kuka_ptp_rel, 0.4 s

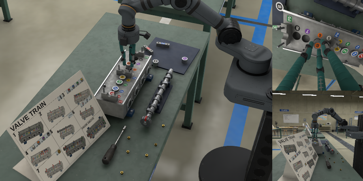R joints 24 -42 47 68 -22 77 -65, 639 75 143, 0 0 -100, -87 49 0, 30. Torso joints 756. Base. Camera 61 1521 1320, 26 -70 -66, -94 -35 1

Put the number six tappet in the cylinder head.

PTP_REL {A1 1.36, A2 -1.70, A3 1.29, A4 1.95, A5 1.57, A6 -4.55, A7 2.41}
GRIP(22.9)
